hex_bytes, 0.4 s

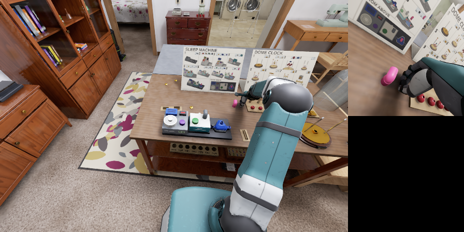R 460 631 641, 0 100 0, 43 0 90, 10, tips 15 34 124, 24 60 125, 6 59 125. Base. Head 7 50. Camera 653, 0 76 65, 100 0 0

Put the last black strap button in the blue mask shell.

6666F864F7F98008A7FFF800800800800800800800800800800800800800800
